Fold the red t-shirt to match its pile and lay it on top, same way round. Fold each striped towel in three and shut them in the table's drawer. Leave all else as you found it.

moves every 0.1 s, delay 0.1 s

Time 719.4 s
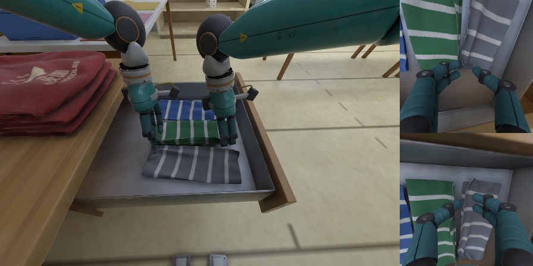C553 R519579308518596479508477403020t500481645i512519646m488519646e565497280 L467574309501598480509480402022t500520646i512481647m488481647e414479284 E500552

R494498508502501502500t500503500i500496500 L499480497504500500500
R494499508502501502500t500505498i500496498m500496499 L498478496505500501500
R493499508502501503500t500515494i500488495m500489496 L498477495506500501500
R493499509502501503500t500502500i500498500m500499500 L498475496506500500500
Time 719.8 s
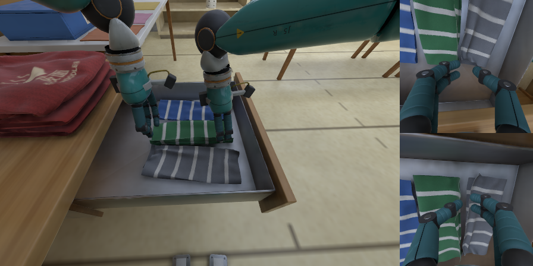C553 R517579311515597481507480402011t500486644i512514646m488515646e564497280 L466566307501599488509488401022t500520646i512481647m488481647e410471284 E500552

R492500510503501503500t500506498i500495499m500495499 L497474496506500500500
R491501509t500492504i500506503m500504503 L496473495505501500500
R491501510502501502500m500503502 L496472494505502501500
R490501510502501503500 L495471493505502501500
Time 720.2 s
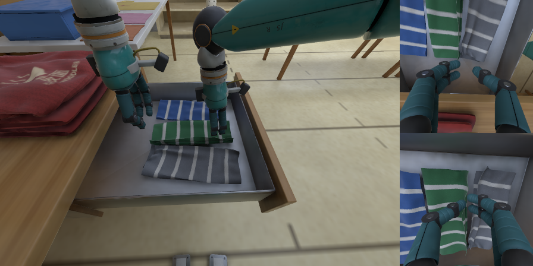C553 R513579315511598484507483402004t500489644i512511645m488511646e561496280 L465554306501600497508497400022t500520646i512481647m488481647e404462282 E500552

R489502510503501503500 L494472492505502501500
R489503510503501502500t500499500 L493472491506501500500e487476491
R490503510502501502500 L492472491506501500500
R490503508502501503500 L491472491505502501500
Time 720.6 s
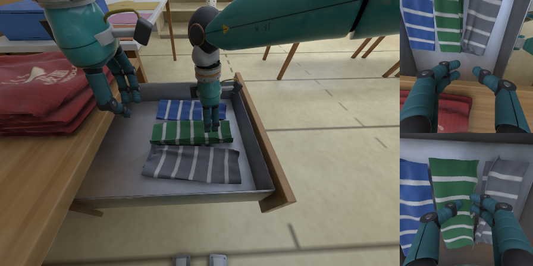C553 R509580320507599487506487401012t500485646i512514647m488514647e557496281 L462542302500600506506506400022t500520646i512481647m488481647e399452279 E500552

R491504508502501503500 L491474491505502501500
R492505507502501502500 L491476491504501500500
R492505506502501502500 L490478491503500500500
R492506505 L489479491503500501500
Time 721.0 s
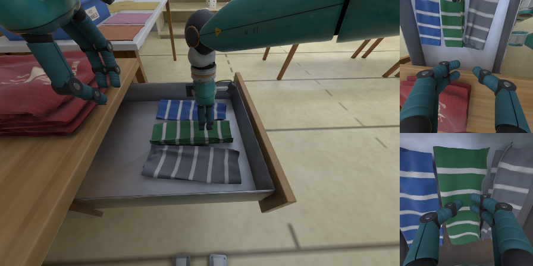C553 R505582323504599490504490401012t500485646i512514647m488514647e552497280 L458531298500599513504513401022t500520646i512481647m488481647e393444274 E500552

R494508504502500501500 L489480491503500501500
R494508504 L488482492503500500500
R496508504501501501500 L489484492503500500500
R495508503 L490486493
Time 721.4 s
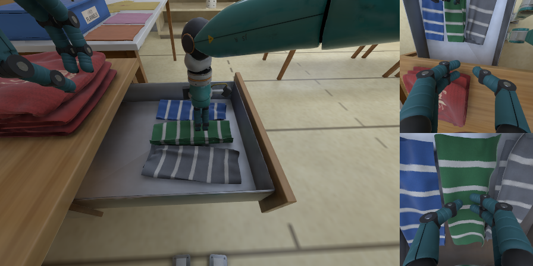C553 R502585325502600492504492400012t500485645i512514647m488514647e548498279 L453522295500598518504518402022t500520646i512481647m488481647e387439267 E500552

R496508502501501501500 L491488494502500500500
R497507502501500501500 L491489494502500500500
R498505502501500501500 L493491495
L496495497
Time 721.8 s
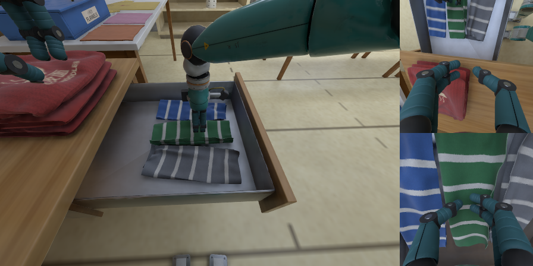C553 R501588326501600493504493400012t500485645i512514647m488514647e544499278 L449517292500598521504521402022t500520646i512481647m488481647e382436262 E500552

R499501500
hold
hold
hold
L500500500501500500500
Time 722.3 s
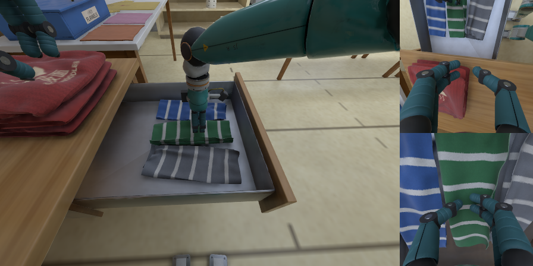C553 R501588326500600493503493400012t500485645i512514647m488514647e543500277 L449516292499598520504520402022t500520646i512481647m488481647e381435260 E500552

R500501500
R500503500
R500505500
R500505500
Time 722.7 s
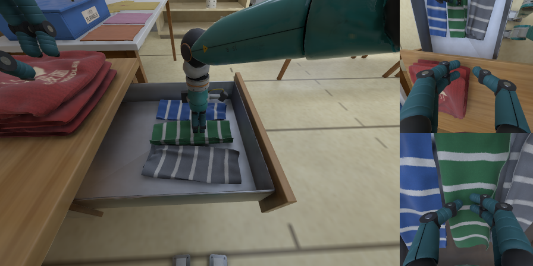C553 R501589326500600493503493400012t500485645i512514647m488514647e543500277 L449516292500598521504521402022t500520646i512481647m488481647e381435260 E500552

R500504500
hold
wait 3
R500501500
R500502500
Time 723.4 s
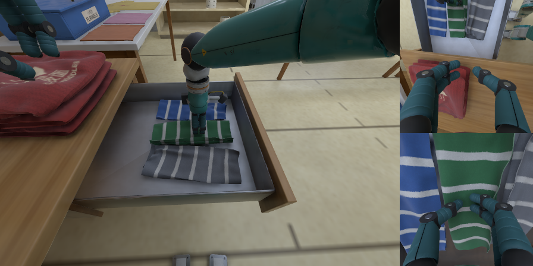C553 R501590326500600493503493400012t500485645i512514647m488514647e541500277 L449516292500598521504521402022t500520646i512481647m488481647e381435260 E500552

hold
R500501500
R500502500
hold
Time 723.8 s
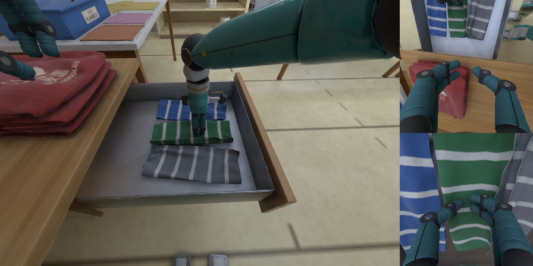C553 R501591326500600493503493400012t500485645i512514647m488514647e541501276 L449516292500598521504521402022t500520646i512481647m488481647e381435260 E500552

hold
hold
Rt500496500i500504500m500504500
R500501498t500485500i500512500m500513500
R500501497t500474500i500520500m500520500
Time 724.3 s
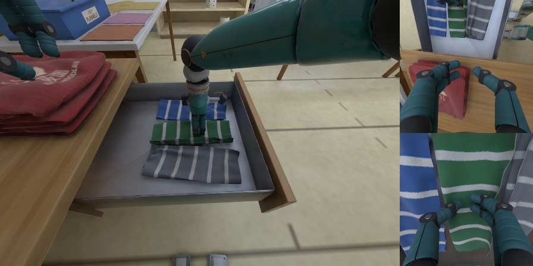C553 R501591326500600493503493400014t500484645i512516647m488515647e540501276 L449516292500598521504521402022t500520646i512481647m488481647e381435260 E500552

R501500496t500470499i500519500m500520500
R501501496t500474498
R501501496t500481498i500508500
R500501496i500506500m500508500
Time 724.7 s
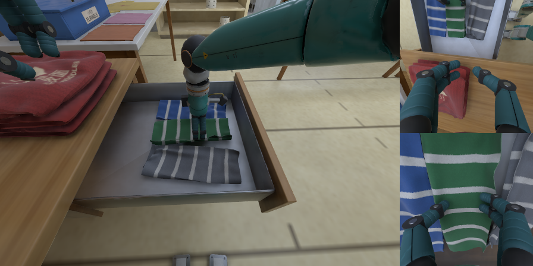C553 R501591324500600493504493400058t500457644i512533647m488532646e543501277 L449516292500598521504521402022t500520646i512481647m488481647e381435260 E500552

R501500496t500494500m500504500 L500500500
R501500496t500508501i500494499m500493499
R501500496t500523500i500485497m500484497
R500501496t500533496i500477495m500477495
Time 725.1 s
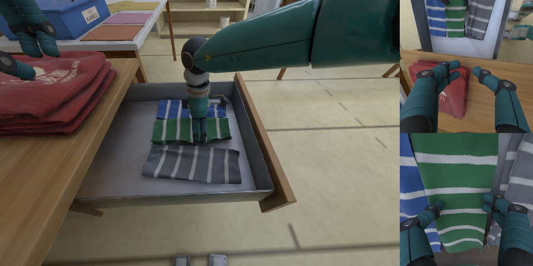C553 R501591323500600493503493400065t500452644i512535646m488534646e546502277 L449516292500598521504521402022t500520646i512481647m488481647e381435260 E500552

R500501496t500530495i500480495m500480495
R500501496t500517497i500486498m500486498
R500501496t500484504i500519504m500519504
R500501496
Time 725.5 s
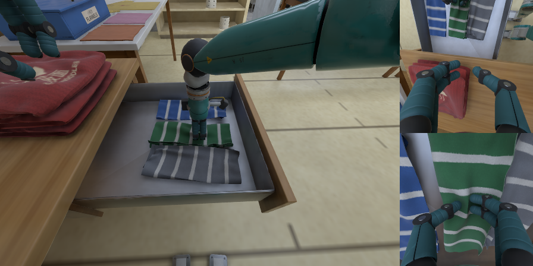C553 R501592321500600493503493400013t500483640i512514642m488513642e548502277 L449516292500598521504521402022t500520646i512481647m488481647e381435260 E500552

R500501498
Rt500489502
Rt500492501m500504500
Rt500492501
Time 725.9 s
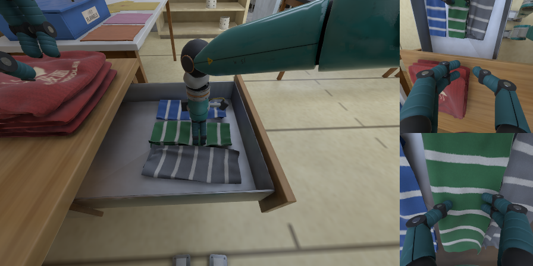C553 R501592320500600494503494400053t500465645i512536647m488535647e549502277 L449516292500598521504521402022t500520646i512481647m488481647e381435260 E500552

Rt500492501
hold
hold
Rt500495501
R500500500500500500500t500496502 L500501501
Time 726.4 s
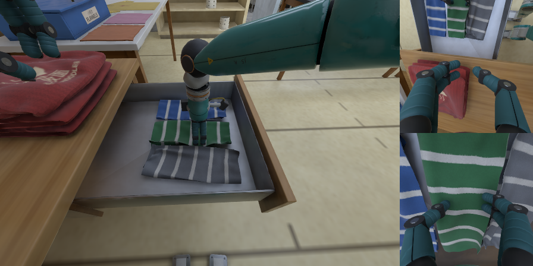C553 R501591321500600494503494400058t500461645i512537647m488537647e549502277 L449516292500598521504521402022t500520646i512481647m488481647e381436260 E500552

R501497500499500500500
R501494499498500500500
R501489500498500500500t500499500
R501485500t500503499
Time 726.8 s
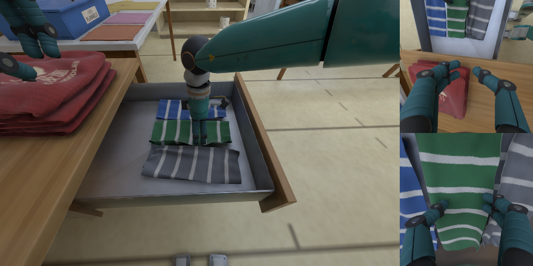C553 R501589320500600493504493400062t500457647i512537647m488537647e550502277 L449517292500598521504521402022t500520646i512481647m488481647e381436260 E500552

R502482499500498500500t500504499
R502480498501496500500t500504499
R504478498502495500500
R505476497503494500500
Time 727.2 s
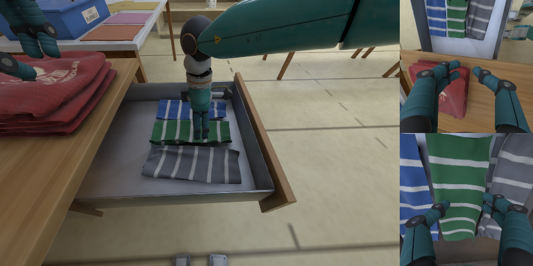C553 R502581320500600494507494400059t500461646i512537647m488537647e555498280 L449517292500598521504521402022t500520646i512481647m488481647e381436260 E500552

R507475496504492500500
R508474495504492500500
R509476495504491500500
R509480495504491500500
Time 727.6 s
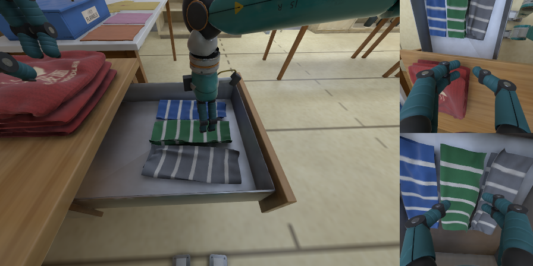C553 R504570318501600501518500402058t500461646i512537647m488537647e564493282 L449517292500598521504521402022t500520646i512481647m488481647e381436260 E500552

R509483495504491500500
R509485495504491500500
R510487496505490501500
R510488496505490501500
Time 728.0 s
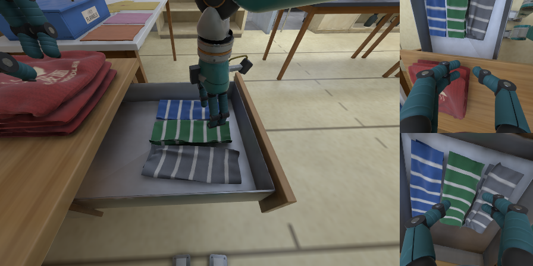C553 R508563317500600508532507406058t500461646i512537647m488537647e573488283 L449517292500598521504521402022t500520646i512481647m488481647e381436260 E500552

R509488496505490500500
R509488496505490500500
R510490496504491500500
R510491496504491500500
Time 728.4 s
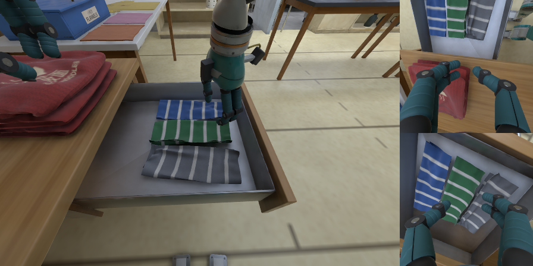C553 R512557315498599515546515412058t500461646i512537647m488537647e580484282 L449517292500598521504521402022t500520646i512481647m488481647e381436260 E500552

R510491496505491500500
R509492497505491501500
R509494497504491501500
R509495497504492500500
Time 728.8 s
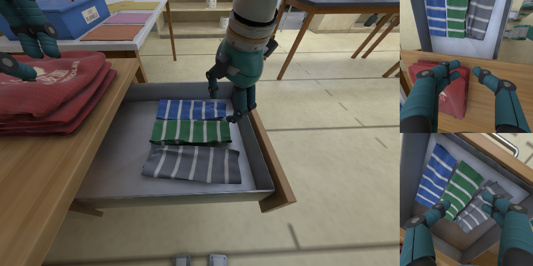C553 R516554314495597522557521420058t500461646i512537647m488537647e587481280 L449517292500598521504521402022t500520646i512481647m488481647e381436260 E500552

R509496497504492500500
R508497497503493500500
R508498498503493500500
R508498498503494500500
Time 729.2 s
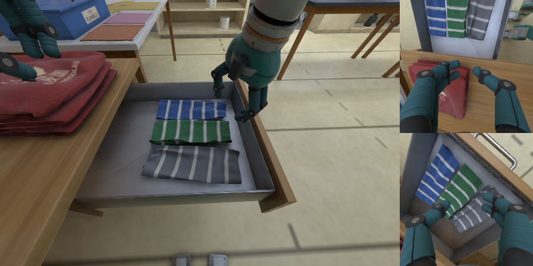C553 R520552313492596526566525429058t500461646i512537647m488537647e593479278 L449517292500598521504521402022t500520646i512481647m488481647e381436260 E500552

R507499498503494500500
R506499499503495501500
R505499499502496501500
R504499499502497500500
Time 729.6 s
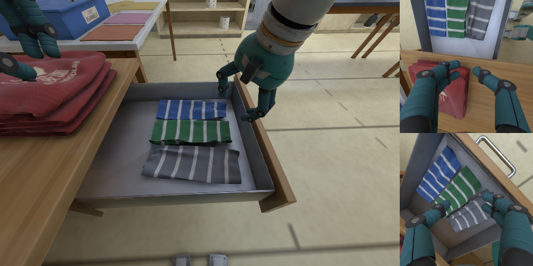C553 R522551312489595530571528436058t500461646i512537647m488537647e597478276 L449517292500598521504521402022t500520646i512481647m488481647e381436260 E500552

R502500499501498500500
hold
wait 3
R500500501
R500499502
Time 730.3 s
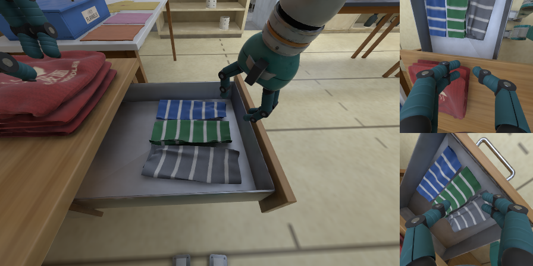C553 R523551312489594531573529438058t500461646i512537647m488537647e599478275 L449517292500598521504521402022t500520646i512481647m488481647e381436260 E500552

hold
hold
hold
R503500500501497500500t500505500i500495500m500495500
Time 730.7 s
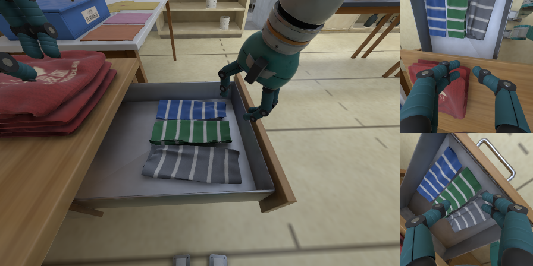C553 R523551312489594531573529438058t500461646i512537647m488537647e599478275 L449517292500598521504521402022t500520646i512481647m488481647e381436260 E500552

R506500500503495500500
R508500500504494500500t500505500i500495500m500495500
R508500500504493500500t500505500i500495500m500495500
R509500500504492500500t500505500i500495500m500495500
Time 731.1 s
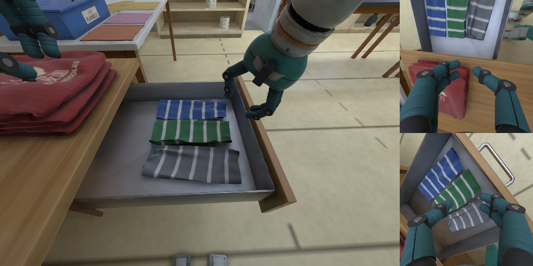C553 R526551312486593534577532445049t500466646i512532647m488532647e602477274 L449517292500598521504521402022t500520646i512481647m488481647e381436260 E500552

R510500500505491500500t500505500i500495500m500495500
R510499500505490501500t500505500i500495500m500495500
R510499500505489501500t500505500i500495500m500495500
R511500500506489501500t500505500i500495500m500495500
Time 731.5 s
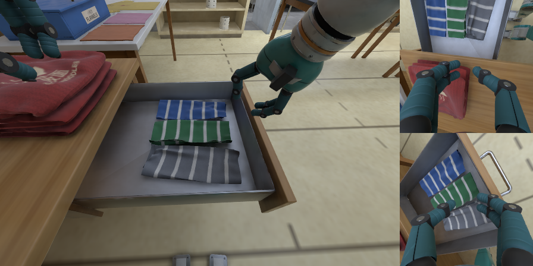C553 R530550312481590538584535458037t500472646i512526647m488526647e607476270 L449517292500598521504521402022t500520646i512481647m488481647e381436260 E500552

R512501501507488500500t500505500i500495500m500495500
R513500501507487500500t500505500i500495500m500495500
R513500500507487501500t500505500i500495500m500495500
R513500500507487501500t500505500i500495500m500495500
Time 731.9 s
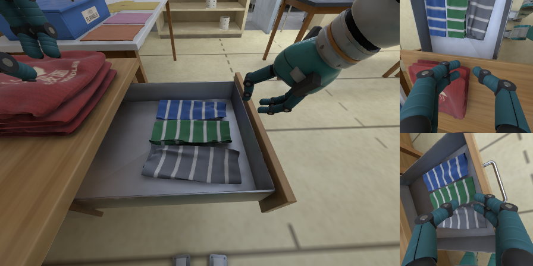C553 R535550313474586543590538478026t500478646i512521647m488521647e614474264 L449517292500598521504521402022t500520646i512481647m488481647e381436260 E500552

R512500501508486501500t500505500i500495500m500495500e514490486
R512500501508485501500t500505500i500495500m500495500
R513500501508485501500t500505500i500495500m500495500
R513501500508485500500t500505500i500495500m500495500
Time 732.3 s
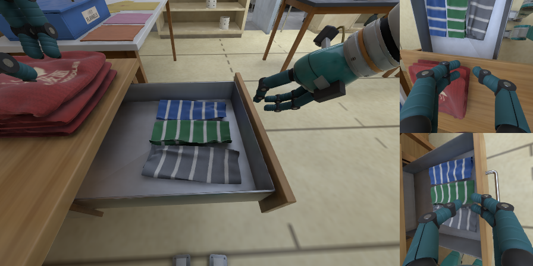C553 R540550313464581546592540503014t500484646i512515647m488515647e620470258 L449517292500598521504521402022t500520646i512481647m488481647e381436260 E500552

R513501501509484500500t500505500i500495500m500495500
R513502502509484501500t500507497i500495498m500495498
R512504503508484501500t500502500i500498500m500498500
R512506504508484501500t500507497i500494498m500495498
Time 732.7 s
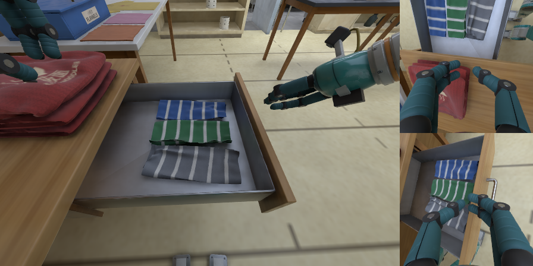C553 R546551313453575546588538529002t500491644i512510646m488510646e625467253 L449517292500598521504521402022t500520646i512481647m488481647e381436260 E500552

R513507505509484501500t500498501i500501501m500501501 L500500500
R513509505509484501500t500498501i500501501m500500501
R512511506509483500500i500502501
R511512506509484500500
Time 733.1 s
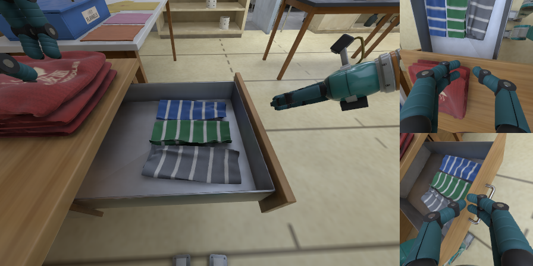C553 R551554315441569542577533554002t500490645i512509647m488509647e624462254 L449517292499598521504521402022t500520646i512481647m488481647e381436260 E500552

R510512506508484500500
R508513506508484500500
R506512507508484500500
R504513505508485501500
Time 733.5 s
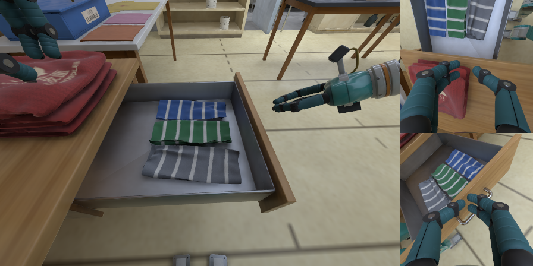C553 R554560317432564535561524575003t500490645i512509647m488509647e619461260 L449517292499598521504521402022t500520646i512481647m488481647e381436260 E500552

R502511505508486501500
R501512504507487500500
R500511505507487500500
R499512505507487500500
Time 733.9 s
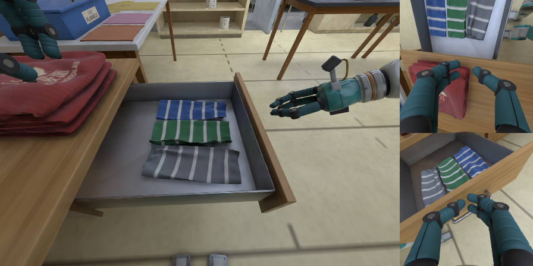C553 R555564319425561526544515589003t500490645i512509647m488509647e615467264 L449517292499598521504521402022t500520646i512481647m488481647e381436260 E500552

R499512505507488500500e486514512
R499512505506489500500e484512513
R498511506506489500500e484514511
R498510505506490501500e486515507
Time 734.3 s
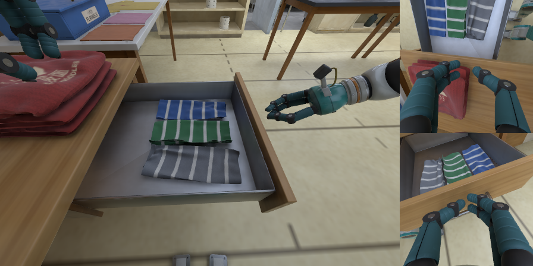C553 R555569321421559518527507596003t500490645i512509647m488509647e609472269 L449517292499598521504521402022t500520646i512481647m488481647e381436260 E500552

R498511504505491500500e488516505
R495511503503494500500e489515504
R491510503502496500500
R486509502
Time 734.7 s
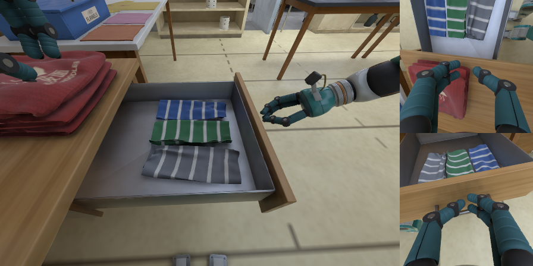C553 R553574322419558512515501599003t500490645i512509647m488509647e604479272 L449517292499598521504521402022t500520646i512481647m488481647e381436260 E500552

R483509501501499500500
R488505501
R495502500500500500500
hold
